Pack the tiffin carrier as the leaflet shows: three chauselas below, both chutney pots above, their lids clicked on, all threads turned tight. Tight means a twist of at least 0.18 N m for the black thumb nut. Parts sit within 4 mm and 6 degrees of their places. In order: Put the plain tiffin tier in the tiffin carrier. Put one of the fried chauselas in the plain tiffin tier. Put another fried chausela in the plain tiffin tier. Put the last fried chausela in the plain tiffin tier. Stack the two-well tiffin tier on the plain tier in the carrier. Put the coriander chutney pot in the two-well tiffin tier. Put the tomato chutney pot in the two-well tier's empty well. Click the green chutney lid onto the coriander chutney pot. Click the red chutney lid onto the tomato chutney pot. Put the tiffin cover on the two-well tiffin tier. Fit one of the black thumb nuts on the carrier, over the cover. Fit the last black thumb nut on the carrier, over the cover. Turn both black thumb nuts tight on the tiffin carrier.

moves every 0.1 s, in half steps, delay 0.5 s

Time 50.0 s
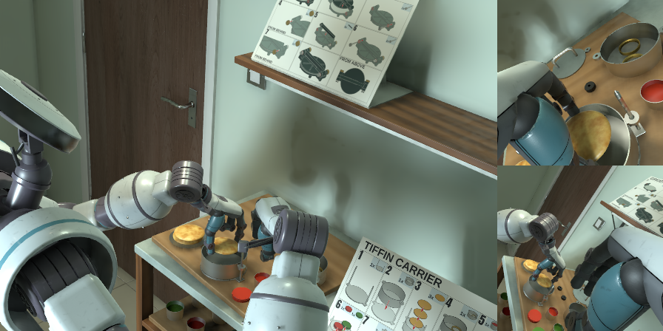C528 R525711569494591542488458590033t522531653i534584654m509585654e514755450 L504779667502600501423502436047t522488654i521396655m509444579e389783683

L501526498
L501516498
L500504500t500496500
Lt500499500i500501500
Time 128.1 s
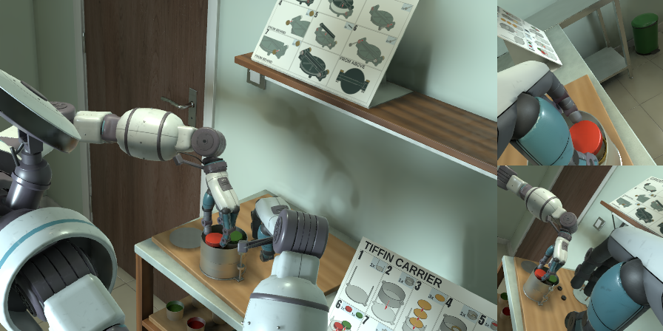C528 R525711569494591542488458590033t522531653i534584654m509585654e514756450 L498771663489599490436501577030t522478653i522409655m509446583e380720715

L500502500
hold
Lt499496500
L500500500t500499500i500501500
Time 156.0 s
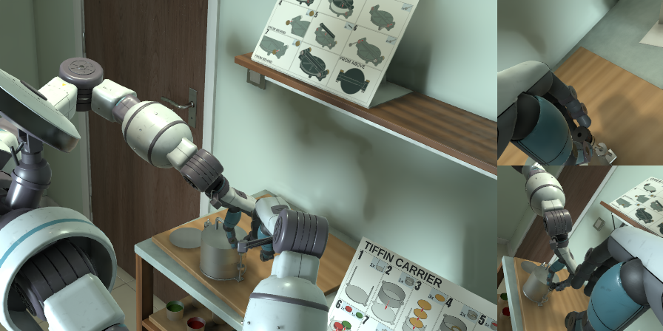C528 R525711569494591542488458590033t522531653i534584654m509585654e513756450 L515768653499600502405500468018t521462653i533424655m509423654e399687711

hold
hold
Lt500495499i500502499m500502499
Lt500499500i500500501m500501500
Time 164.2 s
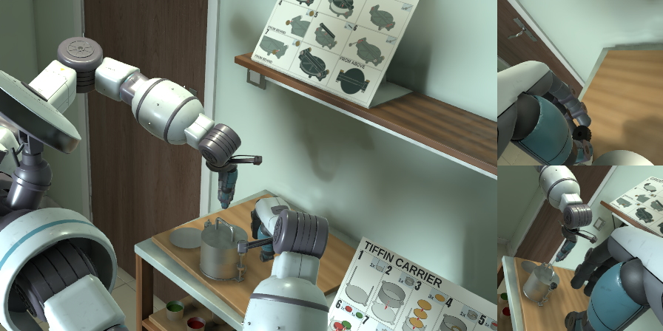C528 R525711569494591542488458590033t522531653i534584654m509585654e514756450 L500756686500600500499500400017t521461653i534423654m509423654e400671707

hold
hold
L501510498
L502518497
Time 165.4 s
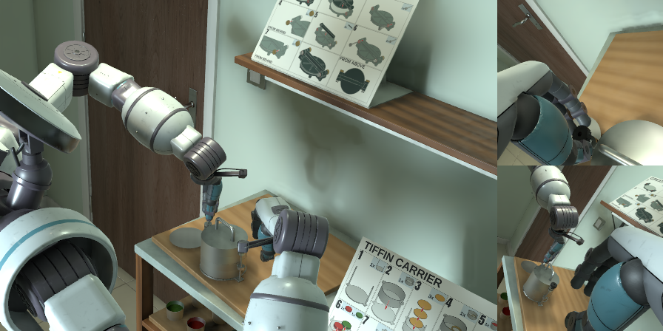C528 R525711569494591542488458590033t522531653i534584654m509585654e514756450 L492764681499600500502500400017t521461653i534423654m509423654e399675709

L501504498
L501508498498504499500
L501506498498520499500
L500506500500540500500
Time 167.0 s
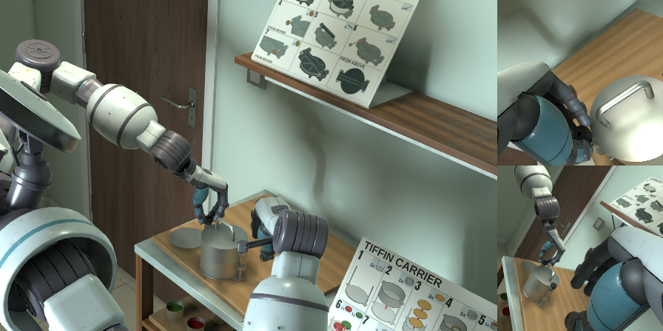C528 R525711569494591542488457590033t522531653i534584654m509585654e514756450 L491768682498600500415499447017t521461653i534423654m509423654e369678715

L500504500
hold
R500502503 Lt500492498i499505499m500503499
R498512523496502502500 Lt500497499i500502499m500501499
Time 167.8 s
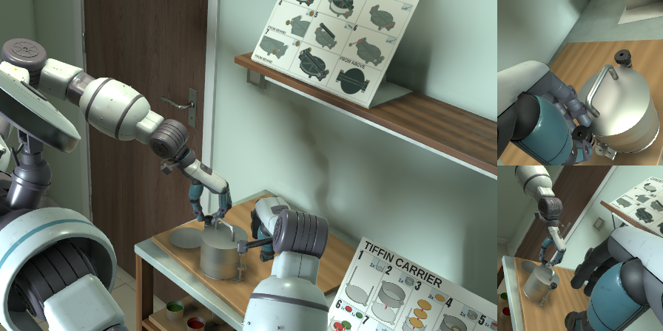C528 R525711569494591542488458590033t522531653i534584654m509585654e514756450 L491768682499600500400499498017t521461653i534423654m509423654e361677716

R493550603485506507500e551508590 L502502501494474501500t500502500i500497500m500497500
R493550603487506508500e545520603 L499502502494466498500t501506500i500494500m500494500
R492550602487506508500e537528610 L499502502494466498500t501506500i500496500m500496500
R492548602487506508500 L499498502494466498500t501504500m500498501
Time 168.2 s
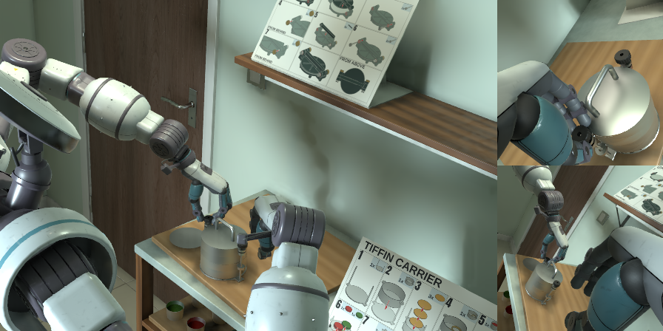C528 R524716578492593537490462592033t522531653i534584654m509585654e518749451 L491768682499600500400499498020t521462653i534422654m509422654e361678716

R490550603487506508500 L500498500496466499500t500501500i500499500
R490552603485506507500 L500500500497466498500e510500500
R492550602487506505500 L500500500495468497500
R493550603487506505500 L498500499495468497500
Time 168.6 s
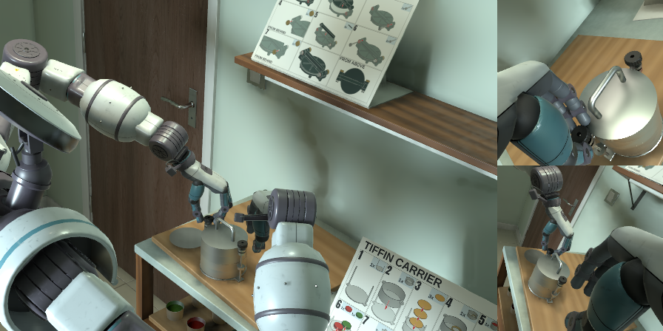C528 R522727599488596526496473596033t522531653i534584654m509585654e529749470 L491769682499600496402499482026t521465653i534419654m509418654e362678716

R493548603485506507500 L498498499497466498500
R492554602485504507500 L498500499497466498500m500499500
R492556595488504506500 L500502500497468498500e520500499
R495556570492504504500 L500502500497468498500
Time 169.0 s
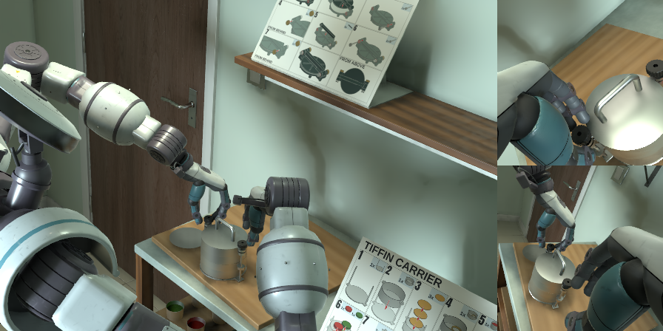C528 R520738621482597516501484599033t522531653i534584654m509585654e535755494 L491769682502600493410498457032t521469653i534416654m509416655e363679716

R497548539497504500500 L498498499498468496500
R498534513 L496502495498466496500
L500498497498466496500e524500500
R500500500500500500500 L500498497498468496500
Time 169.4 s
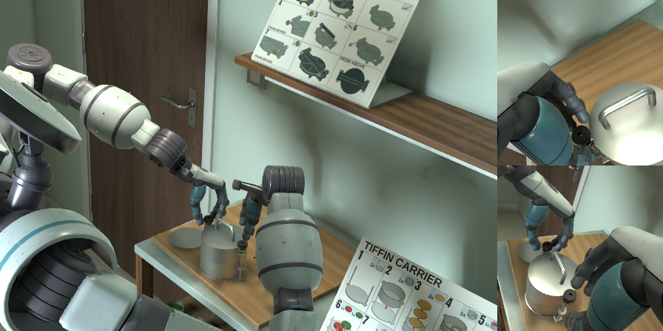C528 R519749642477597505505496600033t522531653i534584654m509585654e536758518 L491768682506599490423498436032t521469653i534416654m509416655e365681716

L498500499498468496500
L500500500498466496500e528498498
L498502499498466496500
L500502497501468496500
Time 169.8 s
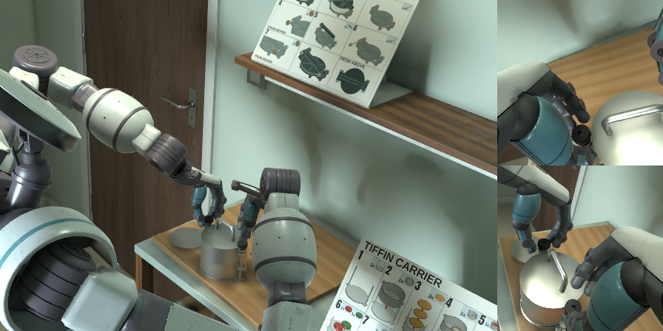C528 R518759652475597501507501600033t522531653i534584654m509585654e534761526 L491768682512599490442498419033t521469653i534416654m509415655e369682716

L500502497501468496500
L500500497501466496500e535496495
L498500499501468496500
L501500498501480498500
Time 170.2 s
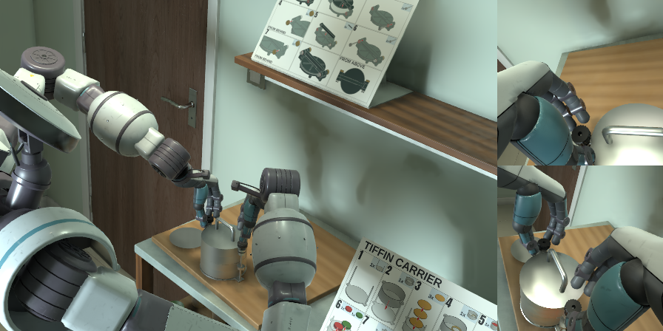C528 R518759653475597501507501600033t522531653i534584654m509585654e533761526 L491768682518598491464498407033t521469653i534416654m509415655e375682716

hold
L500500500
L499500502500500500500
hold
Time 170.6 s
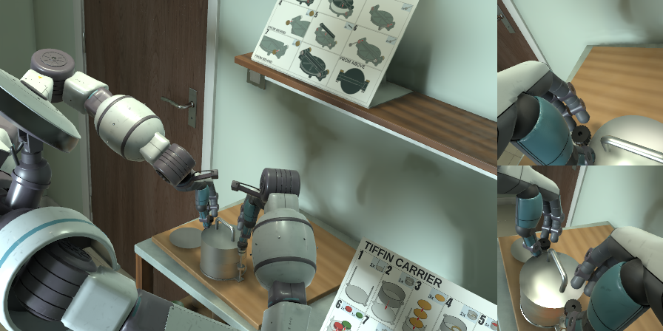C528 R518759652475597501507501600033t522531653i534584654m509585654e533760526 L491768682524597496489499401033t521469653i534416654m509415655e382683715

Re513482489 L500500500
Re526456477
Re532440472
R500500500e530438472
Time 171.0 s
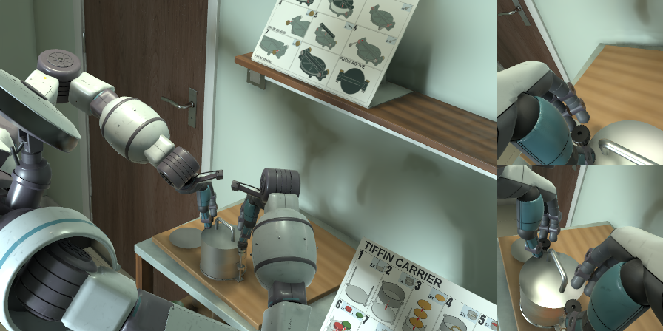C528 R518759652475597501507501600033t522531653i534584654m509585654e533761526 L491768682525597499498499400033t521469653i534416654m509415655e385683714

Re527438475
Re525438476
Re522438479
Re519438479
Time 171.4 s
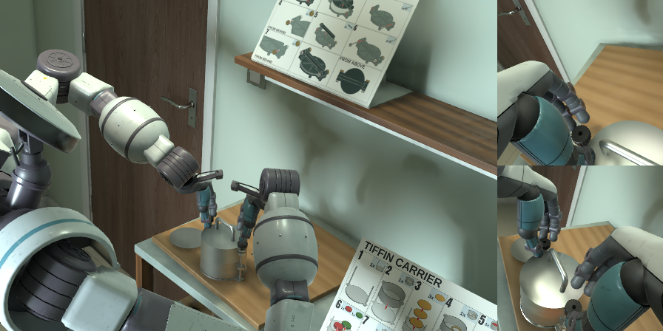C528 R518760653475597501507501600033t522531653i534584654m509585654e536756524 L491768682525597499498499400033t521469653i534416654m509415655e385683714

Re517438483
Re515438486
Re514440488
R500500500e511440491
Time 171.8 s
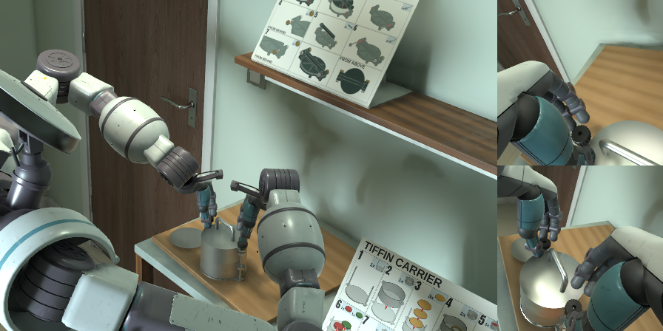C528 R518760653475597501507501600033t522531653i534584654m509585654e542742519 L491768682525597499498499400033t521469653i534416654m509415655e385683714

Re509440494
Re507438493
R501500498e506440495
Re504440498
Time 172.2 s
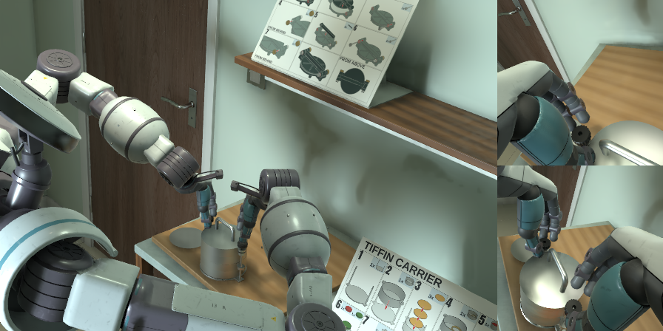C528 R518759653475597501507501600033t522531653i534584654m509585654e546729515 L491768682525597499498499400033t521469653i534416654m509415655e385683714

Re503440500
Re502440501
Re500450500
hold
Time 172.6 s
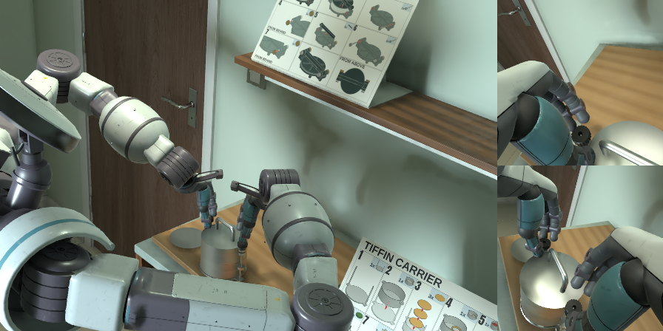C528 R518759653475597502507500600033t522531653i534584654m509585654e548715514 L491768682525597499498499400033t521469653i534416654m509415655e385683714

R500500500
hold
hold
hold
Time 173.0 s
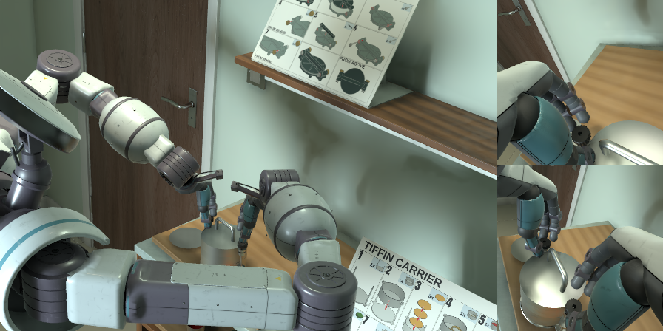C528 R518760652475597502507500600033t522531653i534584654m509585654e549702513 L491768682525597499498499400033t521469653i534416654m509415655e385683714

R500510500
R500522500 L497502500
R499530502
R499530502
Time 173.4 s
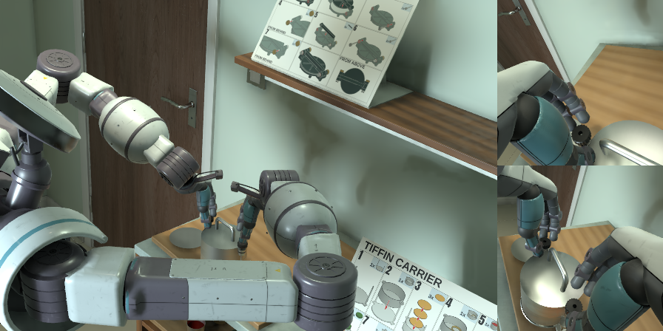C528 R518759653474597502507500600033t522531653i534584654m509585654e549699513 L491768682525597499498499400033t521469653i534416654m509415655e385683714

R499528502497498500500
R499522502t500501500i500499500m500498500e501502506 Lt500498500i500501500m500502500
R499512502t500505500i500495500m500495500 Lt500495500i500504500m500506500
L500500500t500495500
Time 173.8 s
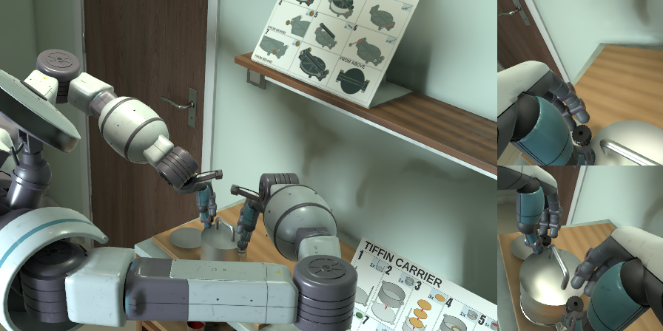C528 R518762653475597502507500600033t522531653i534584654m509585654e549700513 L491768682525597499498499400033t521469653i534416654m509415655e384683714

Rt500504500i500495500m500495500 Lt500496500i500504500m500506500
R501500498500504500500t500504500i500495500m500500499 L500500500500506500500t500496500i500504500m500504500
R501500498501522498500i500501500m500501500 L500500503500536500500t500496500i500504500e453500508
R501502496501540498500t500499500i500499500m500499500 L499500504498568499500t500497499i499501500m500502499e408500513
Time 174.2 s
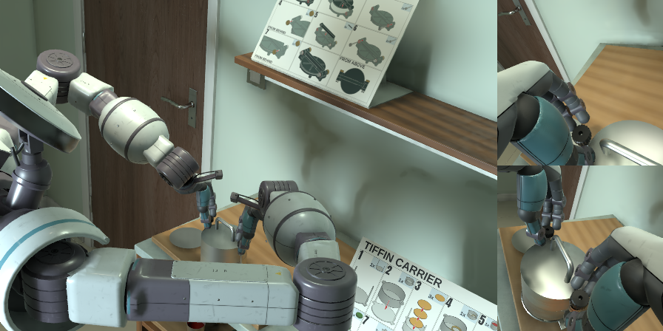C528 R517768653474597500506501600031t522532653i534584654m509584654e549702515 L491769682525597499498499400031t521468653i534416654m509416655e384683715

R496500495500550500500t500505499i499496499m500495499e499506487 L497500505500584497500t501490497i499503499m500505498
R495500497500554500500t501514496i498490497m500491497 L498500506500590497500t501482494i499507497m500509496
R498502499501556498500t502522493i498487496m499488495 L503500507498588499500t500485495m500508496e409506504
R501500498500558497500t502519494m499490496 L503500507497578498500t500485496i499509498m499509497
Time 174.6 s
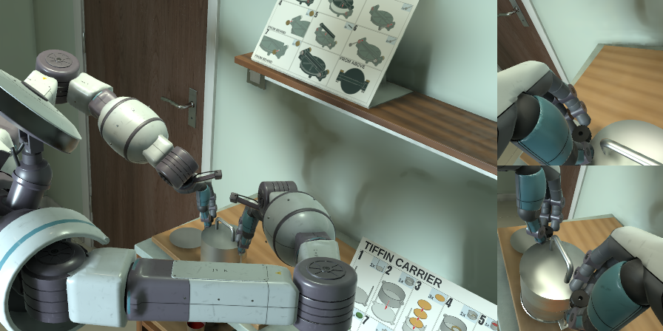C528 R518768653474597501510501600022t522538653i534579655m509581654e549702515 L491769682525597497493499400020t522463653i534421654m509423655e384683715

R501498498500560497500e503506517 L502498504497572498500e462478495
R498498499501566498500t502517494m500491497 L502498504497562498500t500483495i498509498e486466492
R497498498501574498500i498490497m500492497 L502500504497554498500t499485496
R495500497498578499500t502516495e496506585 L502500504498548499500t499486496i499508498m500507497
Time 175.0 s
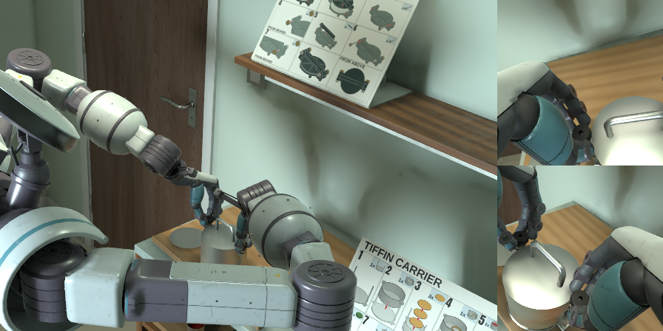C528 R517768653477597511546501589018t522540653i534578654m509579654e549702513 L491769682518597483436499423017t523461653i534421654m509424654e364684717

R496498499498580499500t502515495i498491497 L502500504498546499500t499488497i499506498m500506498
R496498502498578499500t501509498i499494499m500495499e486506603 L501500506498546499500t499493498i499504499m500503499e503542507
R496498502497574498500t500502500i500499500m500499500 L502500504498548499500t500499500i499501500m500501500
R496498499497550498500t500501500i500501500m500501500 L500500503498534499500t500501500i499500500m499500500
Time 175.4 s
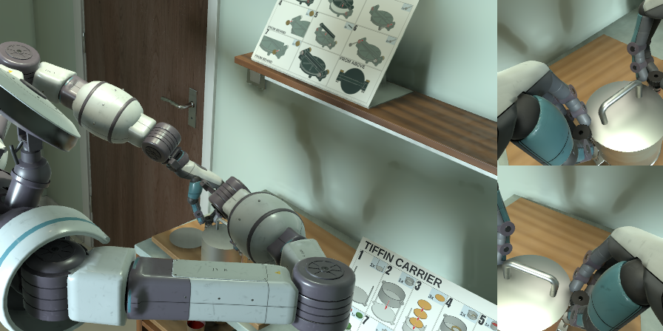C528 R517768653485597521582500557017t522540652i534578654m509578654e549705518 L491769682508597475406498465017t523461653i534421655m508425654e356680716

R500500500498494499500t500501500e501492496 L499500502500496500500i500500499m500500499
R504500498497446500500t501500499i500502499m500501499e513480436 L497500498499464502500t499501500m500499500
R505498493497424500500i500502500m500501500 L496496492500452500500i500499500m500498500e486474495
R503500495499416502500t500497499i500504500m500505500 L495498494500452500500t500504499i500497500m500495500e480504501
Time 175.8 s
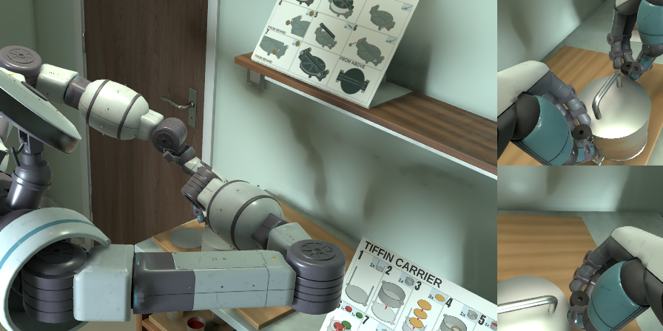C528 R517768653499596526600500502018t521539653i534577655m509578654e547707537 L491769683499597474400499499018t523461653i534420655m509424655e357683716

R503500500500412503500t500496500i500504500m500504500 L497500498500450500500t500506500i500494500m500492500e482528504
R502502504502412504500t500497500i500503500e506492409 L497504500502444501500t499505500i500497500m501492499e489540505
R503500502502420504500t500499500i500501500 L498502499502434501500m501496500e500548507
R503494502502428504500t500499500e499478453 L500494497503426500500i500501500
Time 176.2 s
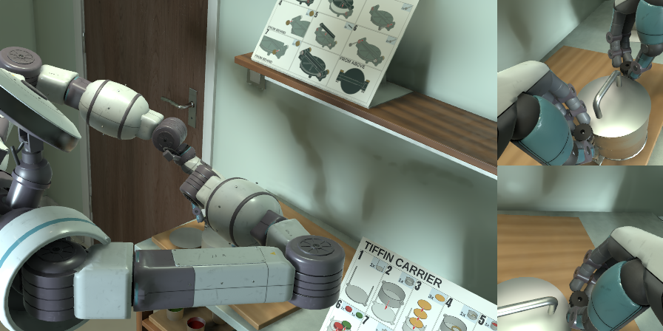C528 R517768653497597524599500514021t522538653i534580654m509579654e547706539 L491769683501596473400499491021t523463653i534419654m508423655e357684717

R503504500500436503500t500498501m500501500e499474474 L496502495502420501500m500501500
R505496503503442502500 L501496496503414500500m500501500
R503504502502444504500 L499504494502410501500
R504500505502446504500 L502502494500412503500
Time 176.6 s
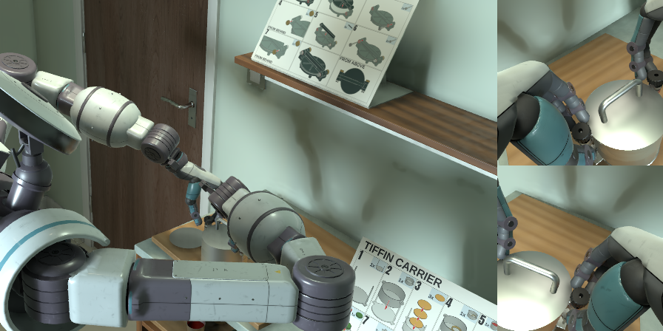C528 R517768653483597516572501570029t522535652i534585655m509583654e549704519 L491769683511596476412498453033t522468653i534414655m509414654e354688717

R501498506502454504500e500504510 L502500494502424504500e609500489
R500498503502476501500 L501500496504456505500
R500496500502494501500t500499500
L496500499502498501500
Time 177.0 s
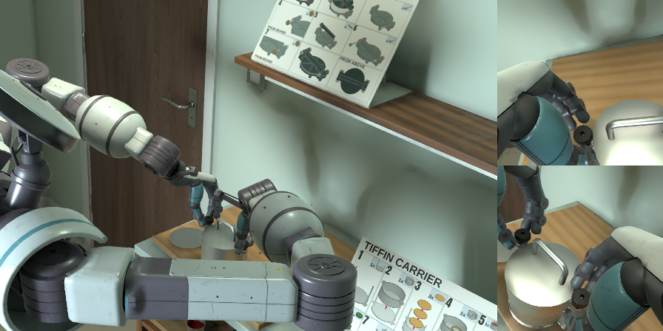C528 R517768652477597507533501594031t522533653i534584655m509585654e549699514 L490769682523596487456499410033t522468653i534415655m509415654e363692718

R497498500500500500500
hold
R502502501
hold
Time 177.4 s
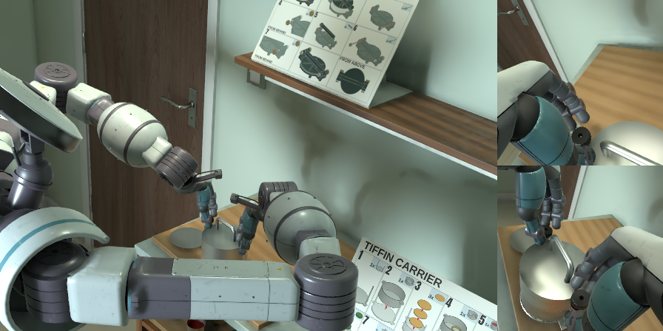C528 R518768653475597501507501600031t522533653i534584655m509585654e549700515 L491768682526597499498499400033t522468653i534415655m509415654e381693716

R501502498 L503500500
R500502500
L500502500
hold
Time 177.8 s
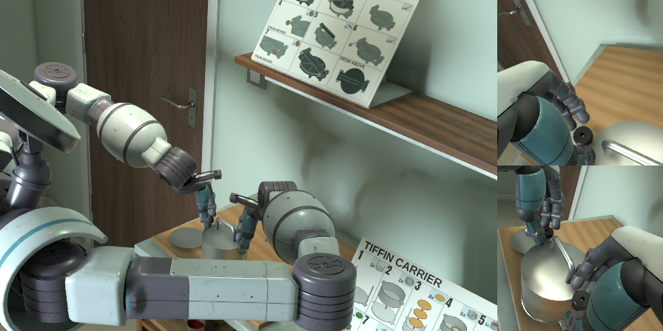C528 R517768653475597501507501600032t521532653i534584655m509585654e549700515 L491768682526597499498500400033t522468653i534415655m509415654e382693716

hold
R503500500500498500500 L500500500500498500500i500501500
R504500501500496500500t500504500i500496500m500497500 L500500497500496500500t500496500i500504500m500504500
Rt500505500i500495500m500496500 Li500505500m500505500
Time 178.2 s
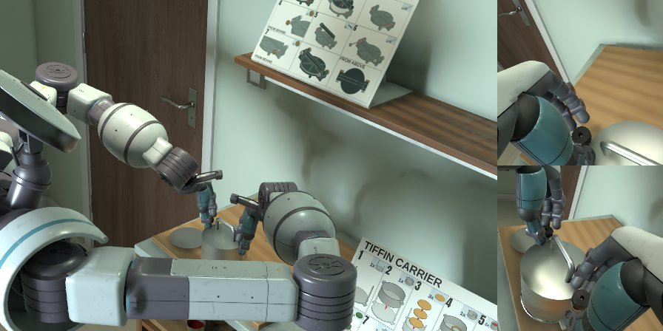C528 R518768653475597501507501600032t521532653i534584655m509585654e549700515 L491768682526597499498500400033t522468653i534415655m509415654e383693716

R502502501500502500500i500495500 L500500500499506502500t500496500i500505500m500505500
R500502500500520500500t500504500i500495500m500496500 L500500503499536502500t500496500i500505500m500505500
R498500496498540499500t500504500i499500500m500496501 L500500507498568499500i500504500m500504500e409496511
R495498497498550499500i499501500m500496501e500510486 L497500508500586497500t499500500i500501500m500501500
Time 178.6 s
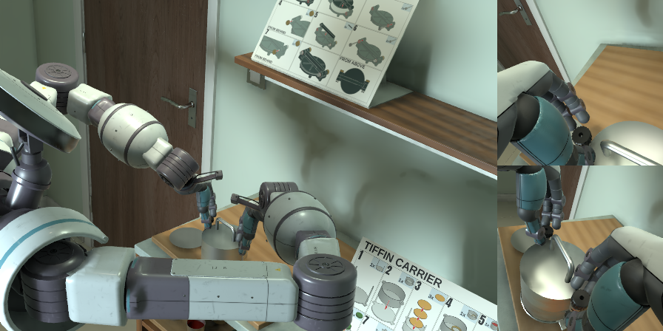C528 R518768653475597501506501600032t521532653i534584655m509584654e549700515 L491769682526597499499500400032t522468653i534416655m509415654e383693716

R497500498501554498500t500502499i499496499m500499499e500540486 L497498508500592497500t500490497i499504498m500503498
R500500497501558498500t501509497i499492498m500496497 L501498506498588499500t501482494i498508497m499507496
R500502497501560498500t502517495i499489497m500493496 L504498505497580498500t501481494i498510497m499508497
R498500499501562498500 L504498505497574498500t501482495i498512497e455482498
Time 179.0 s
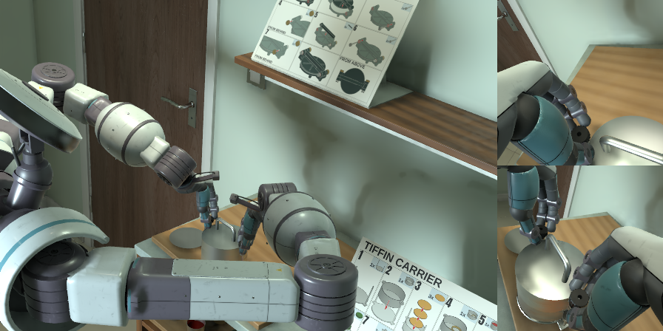C528 R519769653474597503516501599021t522538653i534579655m509579654e549700515 L492769682524597494482499402021t522464653i534422655m509422655e379693717

R496498499500574497500t502517495i498490497 L502498504498566496500t502482495m500507498e478472497
R496498499498586499500t503518495i498489497m499494498 L503498502498558496500
R496498499500590497500t503516495e492510597 L502498504497554498500t501484495m500506498
R494498501500588497500t502512497i499492498m500496499 L503498502498552499500t501489497i499509498m500504499
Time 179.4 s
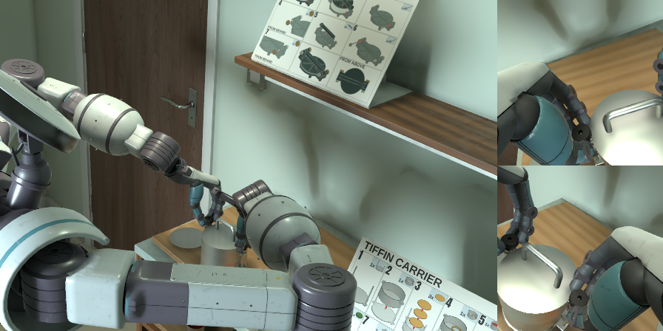C528 R518769653478597513554501584018t521539653i534579655m509578654e549704513 L491769682515597481426498433017t522461652i533422654m509424653e359692718

R494498501497582498500t500504499i499497499m501499500e482512608 L503498502498552499500t500496499i500503499m500501499
R496500499497566498500t499500500i500501500m501501500 L502498501498544499500t500501500i500500499m500500499
R497498500497514498500t500499500m500501500e497494525 L499498502498508499500i500499500m500499500
R501500498496458499500i500501500m500502500 L498498499499472502500
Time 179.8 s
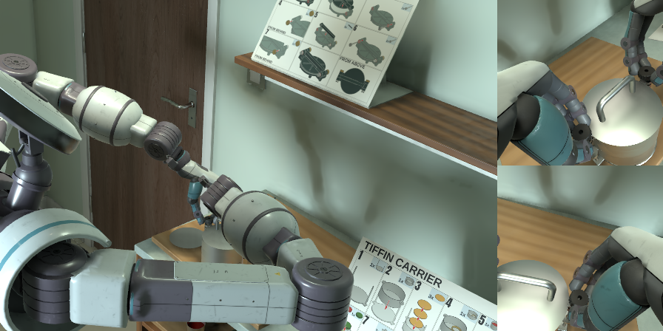C528 R518769653489597524592501540017t521540653i534578655m509577653e549708523 L491769682505597475403499475017t522461653i533422655m509425653e354689717

R503498495497426500500t501500500i500501500e516480411 L496496495500454500500t500501500i499499500m500498500
R505500496499416502500t500497500i500503500m500504500 L497498493500450500500t500503500i499498500m500497500e482496497
R504500501500410503500t500495500i499504499m500506500 L498498496500448500500t500506500i499495499m500493500
R502502504500408503500t500495500i499504499m500504500 L497504500502446501500i500496499m500492500
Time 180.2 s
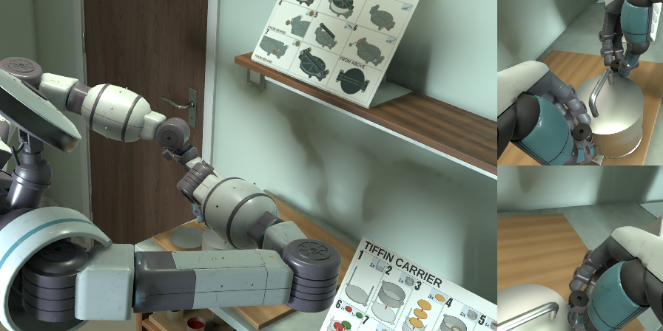C528 R517769653503597526599500490020t520538653i534580655m509578654e546711543 L492769683498596474400500507019t522462653i534420655m509424653e357691718

R503502502500418503500t501496500e504490429 L498502499502438501500i501498500m500494501e507536505
R504500501502428504500i500501500m500501501e501472457 L498500496502428501500m500498500
R502498501502436504500i500499500 L498500496502420501500m500501500
R503494502502440504500e499478487 L501496496503414500500m500501500
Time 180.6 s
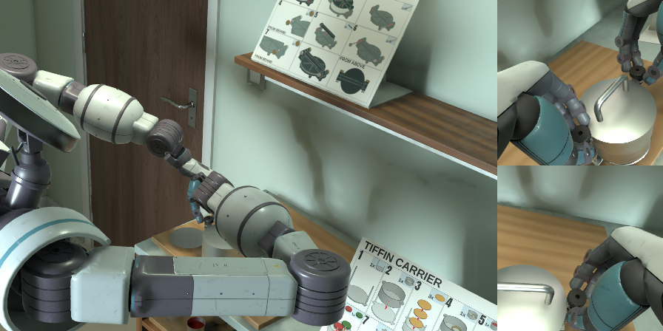C528 R518768653490597522591500542024t521537653i534583655m509581654e548707529 L491769682506596474404499474024t522464653i533418655m509421654e354688717

R503500502500442503500t500501500 L500502493502410501500t500499501i500503500
R504498505502446504500t500504500i500496500m500499500 L500500493503412502500t500496501i500506500m500504501e615500493
R501500506502454504500i500493500 L502502494502420504500t500496500i500507499m500504500
R500500503500472503500t500504500i500496500 L502500494502450504500t500495500i500507500m500505500
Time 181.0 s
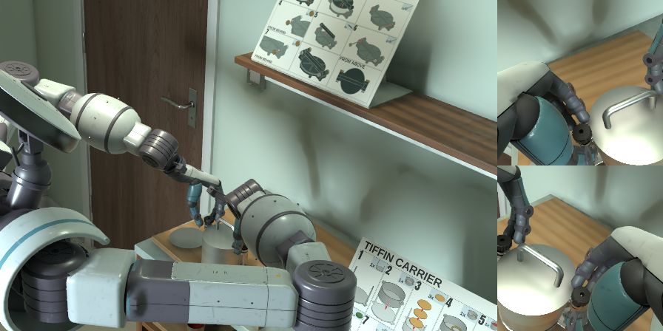C528 R518769653479597512552501585032t521532653i533586654m509584654e549704515 L491769683517596480428498431033t522468653i534415655m509414654e355694718

R500498500500494500500t500503500i500501500 L500500497502488504500t500498500m500505500
R497498498500520500500t500503500e499484492 L498500503502532501500t500501500m500505500e465492505
R495500497500540500500t500503500 L497500505500568500500t500492498i499503499m500502499
R497500498500550500500t500501499i500498499m500498499e499500487 L497500505500586500500t501484495i499506497m500504497e390496510
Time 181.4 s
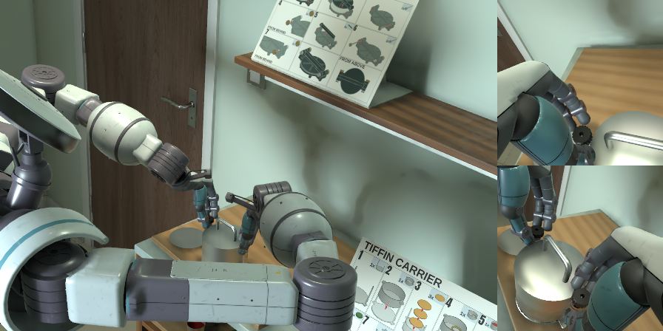C528 R518769653475597502513501599029t521534653i533583654m509585655e549701514 L491769682526596494485498401028t522466654i534419655m509417655e373695717

R497502498501554498500t501509498i499493499m500494498 L498500506500592500500t501480494i498508497m500505497
R500502497500556497500t502518494i499489497m499489496 L503498507500588497500t500485496e407498500
R500500497500558497500t502523492i498487497m499486495 L500498507498578496500t500484496i498511497m500507498
R500498497501562498500i498487496 L501498506497572498500e458482497
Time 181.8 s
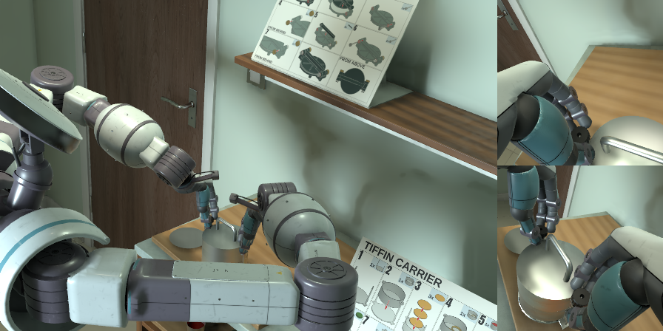C528 R518769653474597503516501599025t522538653i534583655m509584655e549702515 L492769682525597494482499402021t522465654i534424655m509423655e379695717

R500498497501572498500i498486496m500488496e500512544 L501500506498566499500t500485496m499506498
R498498496498584499500t501521492 L502498504498560499500t500487496i498510497
R497498498498590499500i498487496e492504597 L501500506498554499500t499489497i499508497m500505498
R496500499500590497500t501517494i498490497m499491497 L500500507498552499500t499492498i499507498m500504499
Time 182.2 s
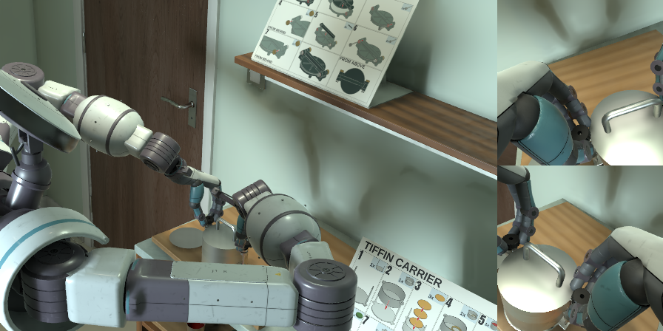C528 R518769653478597513554501584017t523543652i534580654m509582654e549702513 L491769682516597481426499433017t522461653i534423655m509423653e359695718

R496498499498582496500t500507498i499496499m500497499e484508606 L500498507498552499500t500497499i500503499m500501499
R498498499497568498500t500501500i500501500m500501500 L501500506498546499500t500501500i499501500m499500500
R501498498497518498500t500501500 L500498503498512499500i499500500
R504500498497462498500t500501499i500502500m500502500e508486457 L497500500499474502500t499501500m500499500e490478500
